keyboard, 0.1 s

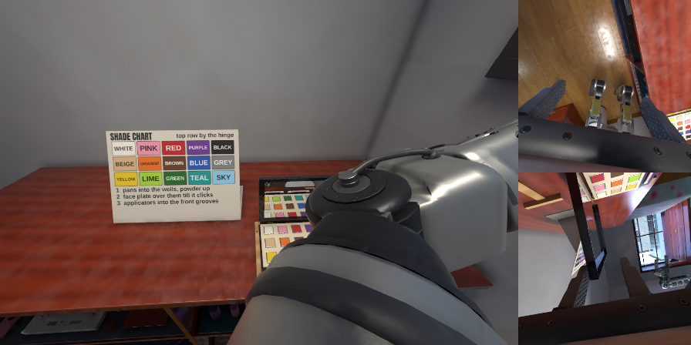R 236 281 367, -97 25 -3, 3 1 -100, 46. L -422 97 -15, 0 100 0, 50 0 87, 110. Base. Head -60 34. Camera 467, 0 57 82, 100 0 0

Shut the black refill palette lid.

R> d1 f3 s10 i4 q3 j2
